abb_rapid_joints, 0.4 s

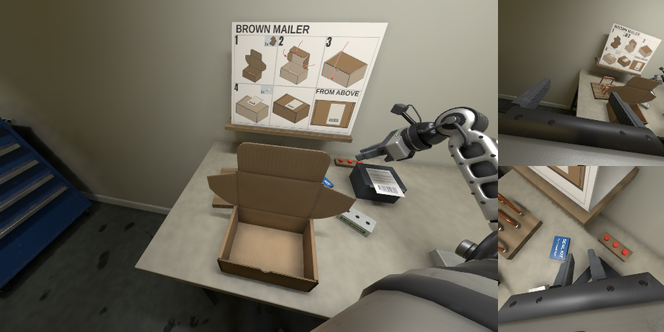R joints -19 53 49 101 -102 83 -37, 375 -534 138, 60 17 -78, 35 -94 7, 27. L joints 11 47 57 140 -76 92 6, 314 294 377, 77 -56 -30, -58 -81 4, 110. Torso joints 471. Base. Head -22 42. Camera 118 -31 471, 69 -28 -67, -37 -93 0
T_ROB_R: MoveAbsJ [-19.5,52.8,48.7,101.2,-102.3,83.5,-36.9], vmax, fine, tool0;
T_ROB_R: g_MoveTo 26.7;
T_ROB_L: MoveAbsJ [10.7,47.3,56.9,140.5,-76.4,92.3,6.1], vmax, fine, tool0;
T_ROB_L: g_MoveTo 110.0;
Set_torso [470.7];
Set_base [0.0,0.0,0.0];
Set_head [-22.0,41.9];

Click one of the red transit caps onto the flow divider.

T_ROB_R: MoveAbsJ [-2.3,67.3,26.7,71.3,-96.2,78.4,-49.5], vmax, fine, tool0;
T_ROB_L: MoveAbsJ [10.7,47.3,56.8,140.5,-76.4,92.3,6.1], vmax, fine, tool0;
Set_head [-21.8,41.9];
